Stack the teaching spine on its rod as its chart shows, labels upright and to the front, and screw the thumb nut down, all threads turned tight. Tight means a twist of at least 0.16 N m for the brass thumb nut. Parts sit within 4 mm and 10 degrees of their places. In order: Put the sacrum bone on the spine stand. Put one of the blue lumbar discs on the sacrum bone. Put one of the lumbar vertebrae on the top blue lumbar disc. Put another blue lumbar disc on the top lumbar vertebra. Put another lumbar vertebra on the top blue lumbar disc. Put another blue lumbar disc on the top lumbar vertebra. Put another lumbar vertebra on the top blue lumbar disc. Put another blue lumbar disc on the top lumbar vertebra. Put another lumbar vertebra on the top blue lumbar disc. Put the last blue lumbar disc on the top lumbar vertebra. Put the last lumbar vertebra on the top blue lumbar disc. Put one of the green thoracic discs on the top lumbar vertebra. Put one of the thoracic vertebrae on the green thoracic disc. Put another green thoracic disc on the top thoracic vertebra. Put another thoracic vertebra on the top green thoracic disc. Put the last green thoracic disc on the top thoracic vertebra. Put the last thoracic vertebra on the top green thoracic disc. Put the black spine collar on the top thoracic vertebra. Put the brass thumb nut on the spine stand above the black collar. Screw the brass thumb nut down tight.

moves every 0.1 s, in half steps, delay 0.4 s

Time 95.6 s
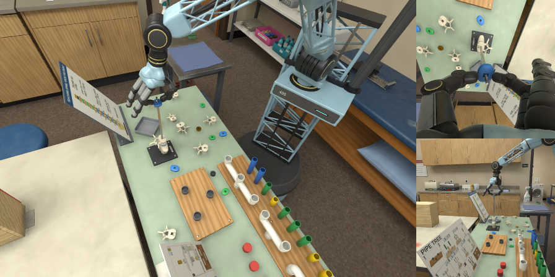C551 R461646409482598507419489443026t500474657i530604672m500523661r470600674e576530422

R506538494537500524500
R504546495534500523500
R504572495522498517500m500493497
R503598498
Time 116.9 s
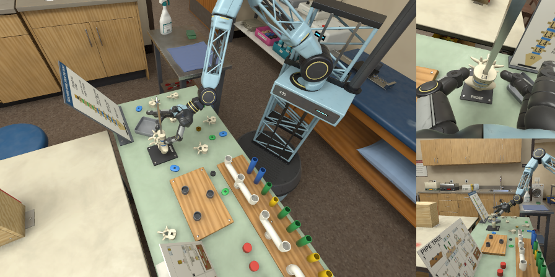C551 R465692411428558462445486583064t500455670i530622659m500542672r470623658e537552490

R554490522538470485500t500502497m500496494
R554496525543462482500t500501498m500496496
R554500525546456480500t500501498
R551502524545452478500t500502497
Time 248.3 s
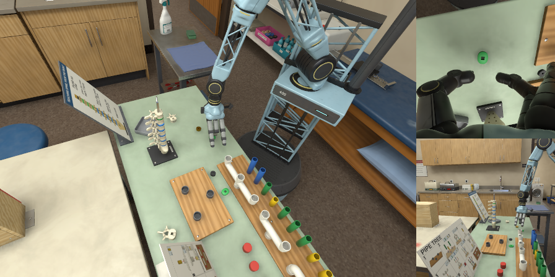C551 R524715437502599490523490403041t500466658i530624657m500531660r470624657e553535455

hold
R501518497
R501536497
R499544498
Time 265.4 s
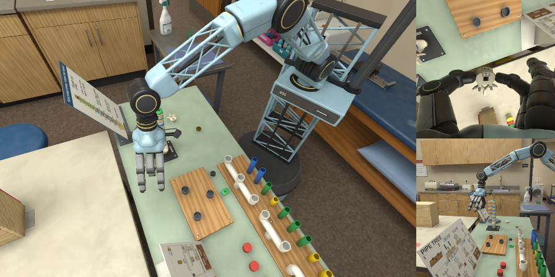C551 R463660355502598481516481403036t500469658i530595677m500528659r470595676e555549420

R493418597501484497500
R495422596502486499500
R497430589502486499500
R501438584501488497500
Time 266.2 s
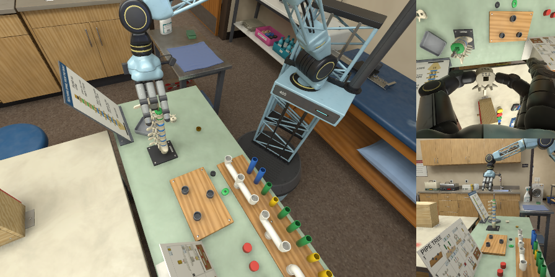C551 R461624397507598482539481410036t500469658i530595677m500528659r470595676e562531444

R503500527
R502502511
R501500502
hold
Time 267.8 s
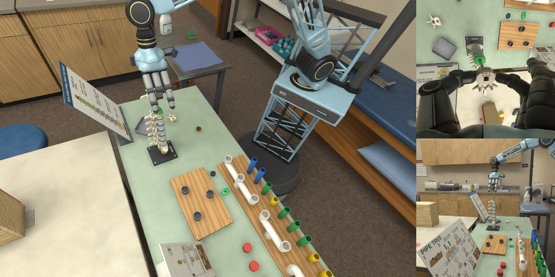C551 R461634409508598483541481411036t500469658i530595677m500529660r470595676e561530449

R502532499e492508495
R501540502e491510496
R500548500
R500542500
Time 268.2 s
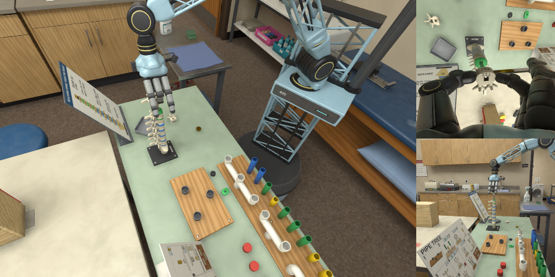C551 R461640409508598483541481411036t500469658i530595677m500529660r470595676e560531448

R500530500
R500518500
R500510500
R501504502
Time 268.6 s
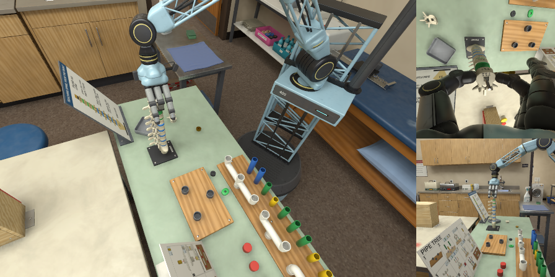C551 R461650409509598483541481411036t500469658i530595677m500529660r470595676e557534447

hold
hold
R500498500t500503499m500496499
Rt500501500m500499500
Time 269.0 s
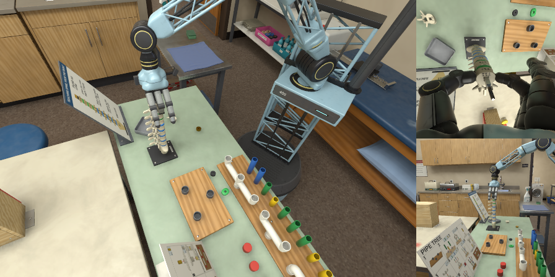C551 R461652409508598483541481411036t500469658i530595677m500529660r470595676e556534447

R502498499t500499500m500501500
hold
Rt500499500m500501500
Rt500498500
Rt500496500m500503500
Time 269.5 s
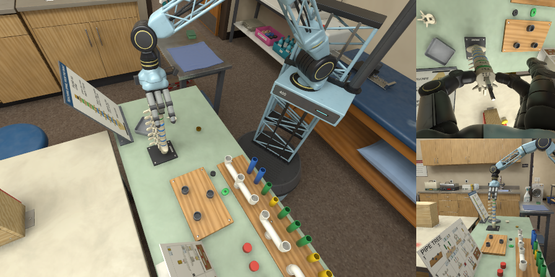C551 R461651409508598483541481411038t500469658i530595677m500530660r470595676e556534447

Rt500493503i500510495m500507503r500510495
Ri500517491m500506503r500517491
Ri500517490r500517490
R500498500i500514490r500516489
R500496500i500509493r500512491
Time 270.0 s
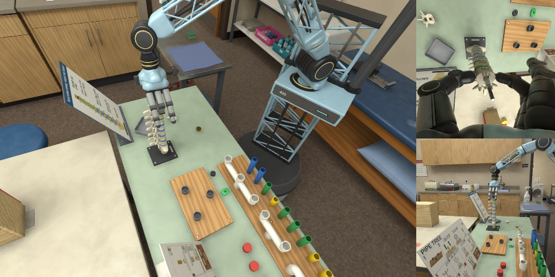C551 R462651409508598483541481411042t500466658i530595677m500532660r470595676e556534447

R500490500i500512490r500512491
R500482500
R500472500
R500458500r500502498
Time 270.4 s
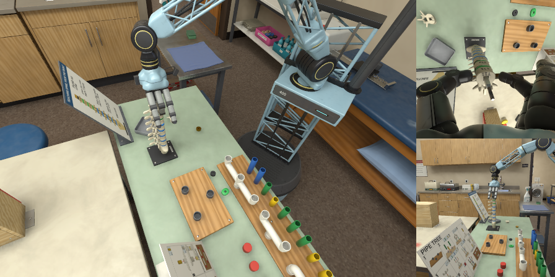C551 R461651409508598483541481411052t500461661i530615665m500537663r470617664e556534447

R502444499500502500500t500503497i500502499m500497497
R507430496500506500500t500505497m500495497
R517420489502512499500
R532418480505522497500t500501500i500498502m500499500r500499501
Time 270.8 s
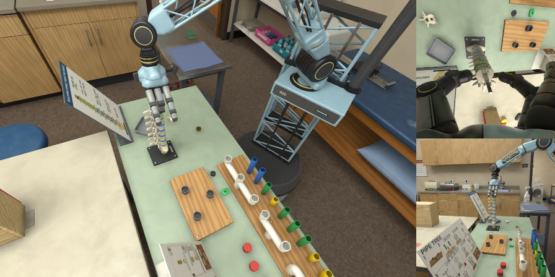C551 R461646409508598483541481411052t500461661i530623658m500537663r470624658e558532448

R548424467508534495500t500498501i500499500m500499500r500501500
R569440452510542494500t500501500
R582458443510548494500t500499501i500500499m500497499r500499500
R591480438510552494500t500499499i500502499m500499499r500499500
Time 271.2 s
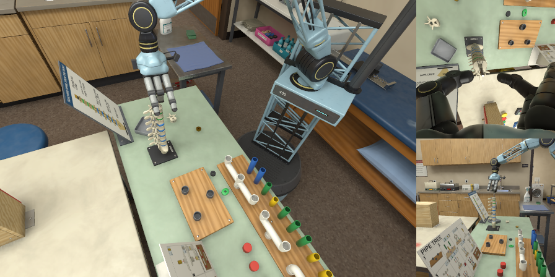C551 R465629407507598484532482407044t500465658i530625657m500532661r470624657e566526448

R592500439513558494500t500502499
R589518439513560494500t500501499i500499501m500497499r500503498
R586528441511562495500t500503499i500493506m500494498r500501500
R582538446512562497500t500504499i500493506r500495504
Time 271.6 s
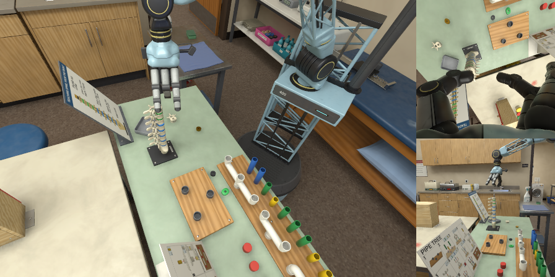C551 R482619395506599488496489401043t500464659i530624657m500531660r470621660e581519443

R575544450511562498500t500501500i500502499m500502501r500503497
R570552453512562500500e535502459
R566558455512562500500r500505496
R564564455511564502500r500505496
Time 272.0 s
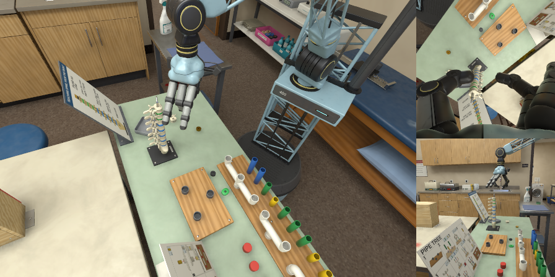C551 R498624384505600494456497410039t500465658i530622659m500528659r470622660e592516436

R558570461509564504500m500501500r500505496
R554574466509562504500r500503497
R550578466510562505500
R548582467510562505500
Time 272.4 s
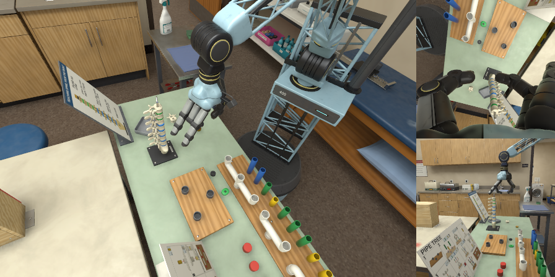C551 R515638373504600502416504446041t500466658i530624657m500530660r470622660e599517427

R545586469510562508500
R538590474508562509500
R537596476508560509500
R534602479508560509500
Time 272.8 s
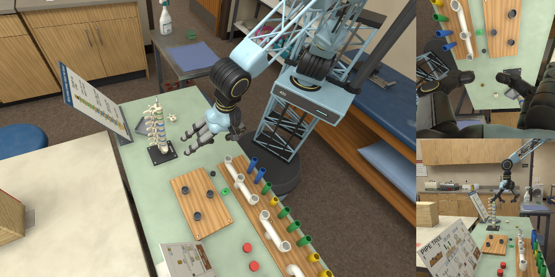C551 R525652366502600507401504486041t500466658i530624657m500531660r470624657e603522414

R529606482508558512500
R524608485508554512500
R519606488505548511500e516574421
R512598490504540510500
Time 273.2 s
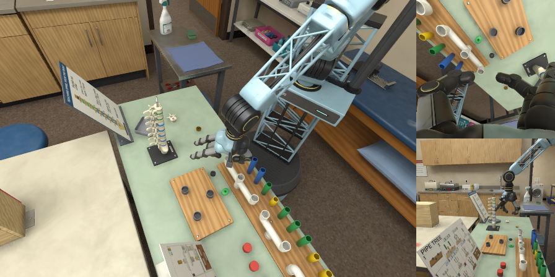C551 R534676360501599515407496538041t500466658i530624657m500531660r470624657e606532397

R510588494503532508500
R506576498503524508500
R504566500502518506500
R503556498
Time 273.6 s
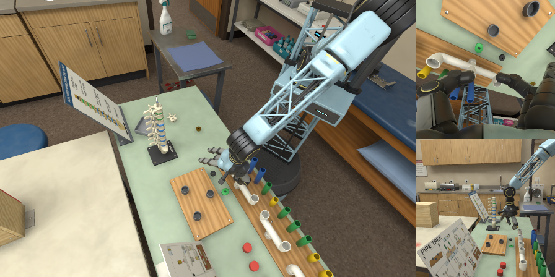C551 R538696358500598519426487566041t500466658i530624657m500531660r470624657e609548380

R500542500
R498520501
hold
hold
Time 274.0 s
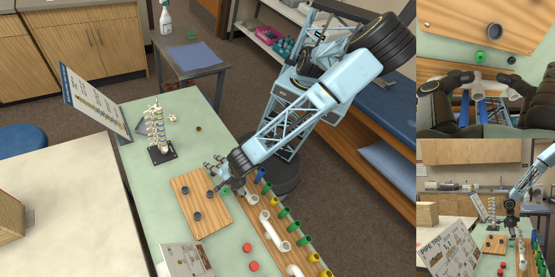C551 R539712357499598522439482577041t500466658i530624657m500531660r470624657e609559372

hold
R500516500500502500500
R500534500
R499544498
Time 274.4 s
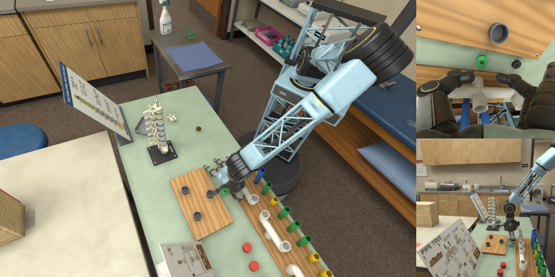C551 R539716357499598521439483577041t500466658i530624657m500531660r470624657e608560371

R500542500500502500500
R501534502
R501528502
R500520500
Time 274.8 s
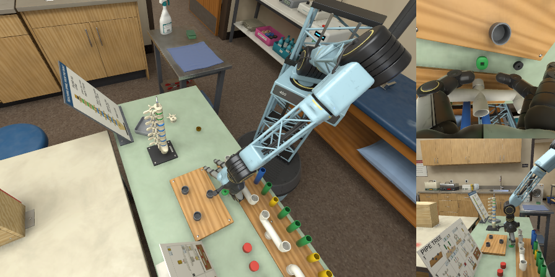C551 R539721357499598521440483578041t500466658i530624657m500531660r470624657e606565369

R500512500t500503500m500498500
R500508500t500506500m500495500
R498506501
Rm500495500
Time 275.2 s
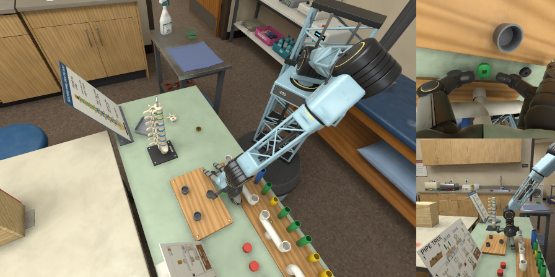C551 R539728357499598521440482578041t500466658i530624657m500531660r470624657e604569367

Rt500503501m500495500
Rm500495500
Rt500502501m500495500
Rt500503500m500495500
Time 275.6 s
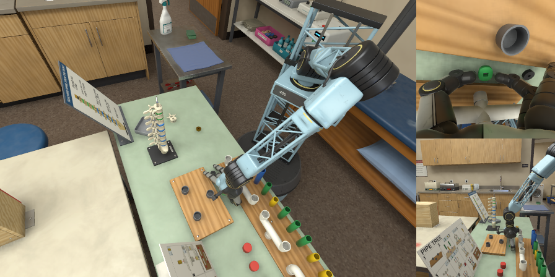C551 R539729356500598521440483578032t500471657i530624657m500526660r470624657e603570367

Rt500503500m500495500
Rt500499501m500499500
Rt500500499i500498501m500497498r500498502
Rt500501499i500494505m500495497r500493506
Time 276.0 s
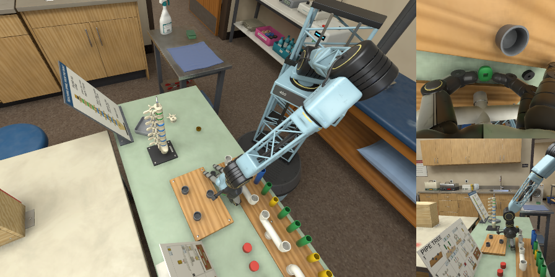C551 R539729356499598521440483578024t500474657i530624657m500521660r470624657e603570367

Ri500493506
Rt500503500i500492506m500494498r500492506
Ri500492506r500492506
Ri500492506r500492506
R500496500i500492505r500492505
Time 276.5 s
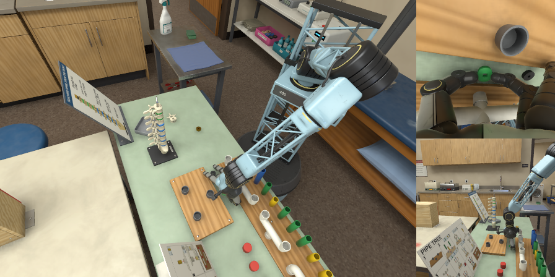C551 R539729357499598521440483578023t500473657i530619662m500520660r470619662e603570367

R500488500i500492505m500494497r500492505
R501480502i500492505r500493504
R499472503i500492505r500493504
R490458506i500493504r500494503
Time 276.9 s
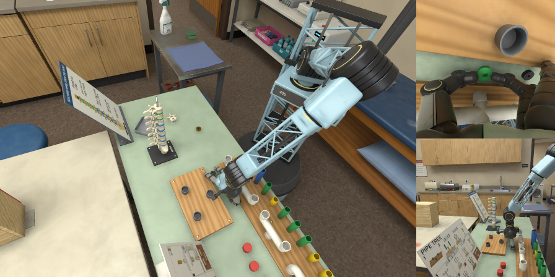C551 R539729357499598521440482578023t500473658i530615665m500520661r470611668e604570367

R480444513500498500500i500493504
R471438521499488498500
R461432525498476497500
R453426530496464498500
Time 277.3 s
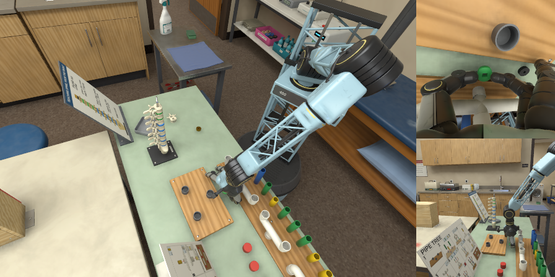C551 R538723357499598521440483578023t500473658i530605671m500520661r470602673e605565369

R450422534496454498500
R448420538497446499500
R447422536497442499500
R447422536497440499500
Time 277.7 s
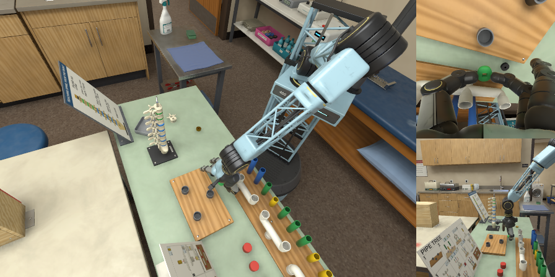C551 R530708362497598519428485567023t500473658i530601673m500520661r470600673e602553378

R445422537498438501500
R447424536499438503500
R447424536501440502500
R445424537502442503500
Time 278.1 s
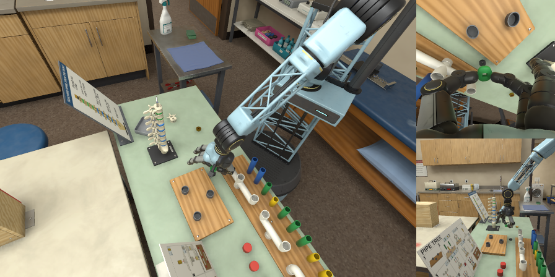C551 R517689371490599512404487525023t500473658i530601673m500520661r470600673e597539394

R444422538502446503500
R445424540503452505500
R444424538503460505500
R441422538502474503500
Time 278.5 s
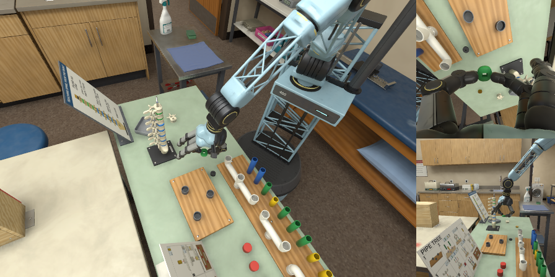C551 R505672379483598507403485480023t500473658i530600673m500520661r470600673e593528411

R434418542501488502500
R432414546500496500500
R428410548
R428410548500500500500
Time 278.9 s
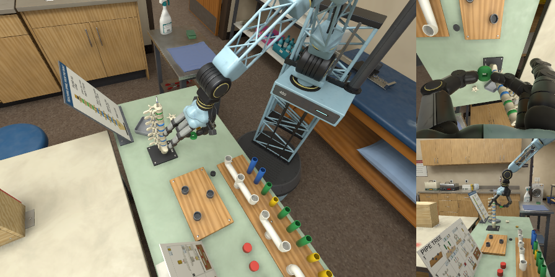C551 R494657387479598504412483456023t500473658i530600673m500520661r470600673e591521425

R431416544
R438426540
R444436538
R452446533
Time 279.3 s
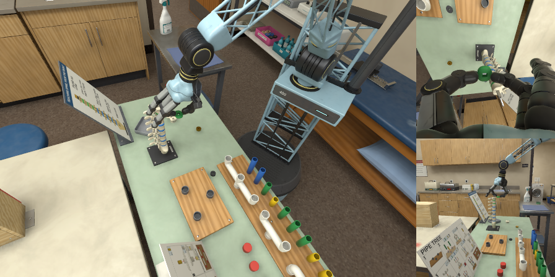C551 R477636398479598503413483454023t500473658i530600673m500520661r470600673e589518433

R458458527
R466472521
R473484517
R485492510
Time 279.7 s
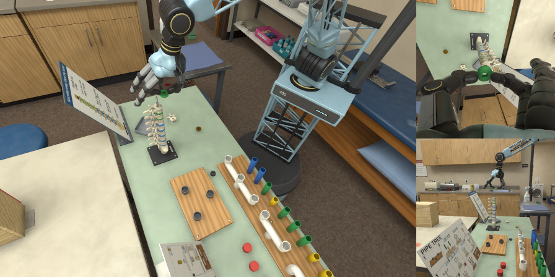C551 R466622406479598503413483454023t500473658i530600673m500520661r470600673e585519437

hold
R500498500
hold
R500502500
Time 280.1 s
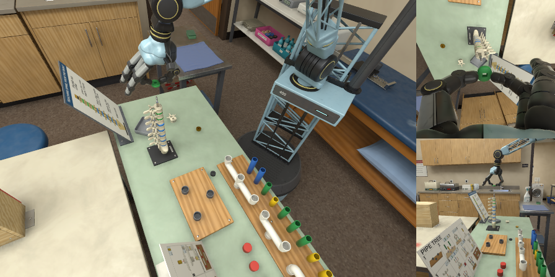C551 R461619409479598503413483454023t500473658i530600673m500520661r470600673e581520438

R500520500
R502538499500502500500
R502548499
R501548502
R501540502
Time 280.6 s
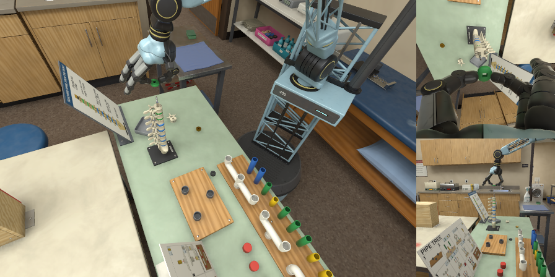C551 R461620409479598503413483454023t500473658i530600673m500520661r470600673e581520438

R500532500
R500524500
R500522500
R500524500
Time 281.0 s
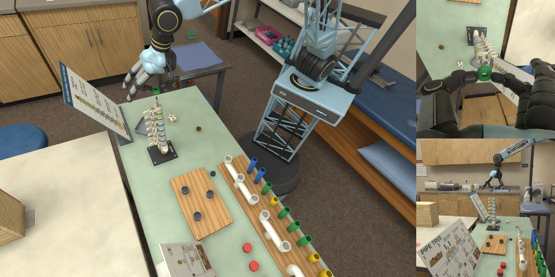C551 R461631409479598503412483455023t500473658i530600673m500520661r470600673e579522436

R500530500
R501532502
R501532502
R500530500
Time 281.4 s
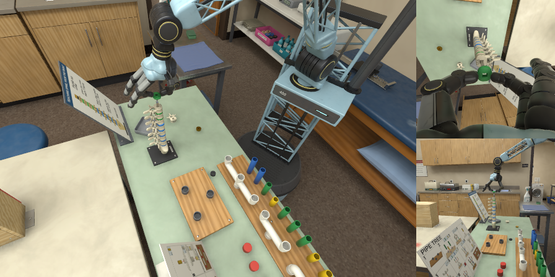C551 R461635409479598503412483455023t500473658i530600673m500520660r470600673e577523435

R500528500
R503520501t500504499
R503512501m500494497
R502508499
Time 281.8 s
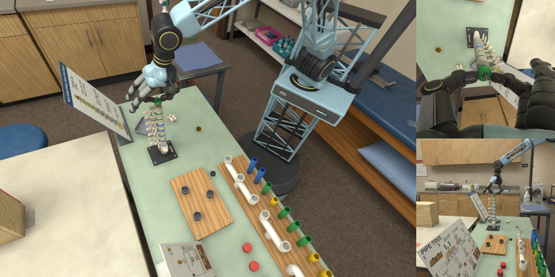C551 R461642409479598503412483455023t500473658i530600673m500520660r470600673e575525434

Rt500503499m500493497
hold
hold
R500498500t500501500m500496499
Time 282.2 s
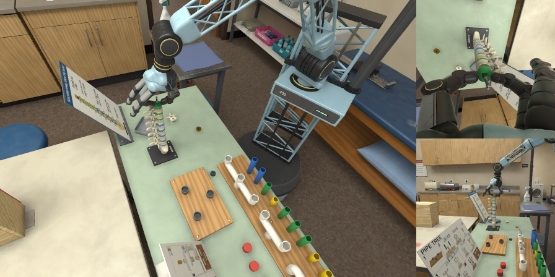C551 R461646409479598503412483455023t500474658i530600673m500520660r470600673e574526433

Rt500500501m500499500
Rt500499500m500501500
hold
Rt500498500m500502500
Rt500497500i500508496m500505500r500508496
Rt500494500i500515491m500508500r500514491
